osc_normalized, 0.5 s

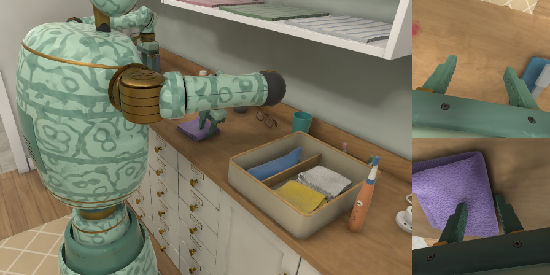R 435 1 28, -3 27 -96, 10 -96 -27, 43. L 401 387 167, 0 -1 -100, 1 100 -1, 70. Base. Camera -200 -855 600, 52 70 -49, 81 -58 3

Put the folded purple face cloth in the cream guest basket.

[0.003, 0.002, -0.052, 0.000, 0.000, 0.000, 0.22, 0.000, 0.000, 0.000, 0.000, 0.000, 0.000, -0.28, 0.000, 0.000, 0.000]
